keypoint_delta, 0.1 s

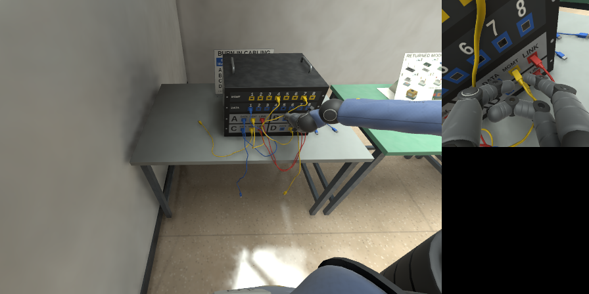R 382 639 785, 14 62 77, 78 40 -47, 0, tips 0 -13 169, 15 24 177, -15 -25 119. Base. Head -14 46. Camera 1572, 0 72 69, 100 1 0

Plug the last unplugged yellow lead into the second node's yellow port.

R501501500t500500499i500505501m500500500 B500500500 E500500
